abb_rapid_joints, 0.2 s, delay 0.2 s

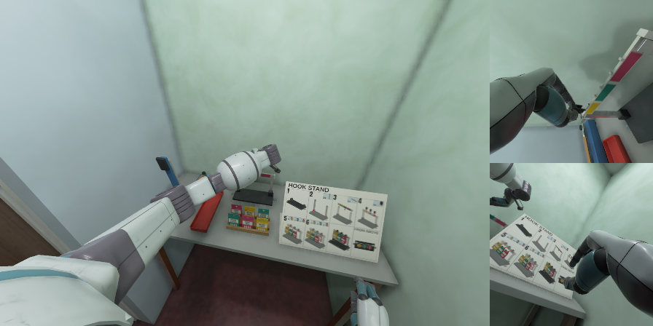R joints -23 19 -10 128 -90 -20 98, 470 -205 123, 86 -1 -51, 51 -1 86, 15, tips 21 33 153, 23 83 154, 8 54 93. L joints 65 28 -53 75 -6 -93 29, 865 353 228, -7 71 -70, -96 -24 -15, 0, tips 22 -44 153, 25 -72 155, 9 -56 79. Torso joints 562. Base. Head 23 32. Camera 120 35 744, 78 33 -53, 39 -92 0
T_ROB_R: MoveAbsJ [-23.4,18.6,-9.5,128.3,-89.6,-19.6,98.4], vmax, fine, tool0;
T_ROB_R: g_MoveTo 15.4;
T_ROB_R: Set_thumb [21.4,32.9,153.0];
T_ROB_R: Set_index [23.0,83.3,154.5];
T_ROB_R: Set_middle [8.5,54.1,92.8];
T_ROB_L: MoveAbsJ [65.1,27.6,-53.1,74.8,-5.8,-93.2,28.8], vmax, fine, tool0;
T_ROB_L: g_MoveTo 0.0;
T_ROB_L: Set_thumb [22.3,-43.7,152.5];
T_ROB_L: Set_index [24.7,-71.9,154.9];
T_ROB_L: Set_middle [8.7,-55.9,78.9];
Set_torso [561.5];
Set_base [0.0,0.0,0.0];
Set_head [23.0,32.0];

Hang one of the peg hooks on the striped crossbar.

T_ROB_R: Set_thumb [21.3,32.9,153.0];
T_ROB_R: Set_index [22.3,83.5,154.1];
T_ROB_R: Set_middle [8.3,53.6,92.2];
T_ROB_L: MoveAbsJ [64.4,27.4,-53.6,74.2,-7.1,-92.5,29.6], vmax, fine, tool0;
T_ROB_L: Set_thumb [23.6,-51.9,150.0];
T_ROB_L: Set_index [25.9,-63.0,152.2];
T_ROB_L: Set_middle [8.7,-56.0,79.0];
Set_base [0.0,0.1,0.0];
